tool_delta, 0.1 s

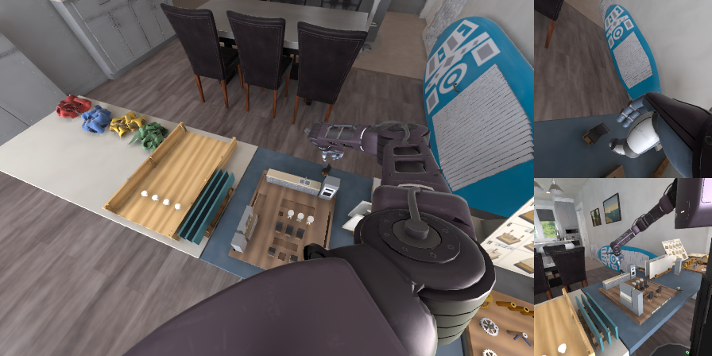R 272 615 488, 5 100 -8, 93 -2 38, 27, tips 13 20 104, 20 59 105, 5 59 106, -8 34 56, -18 33 50. Base. Head -25 58. Camera 748, 0 85 53, 100 0 0

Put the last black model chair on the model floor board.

R497518497496507511499t499500500i500500500r500500500l500500500 B500500500 E501500
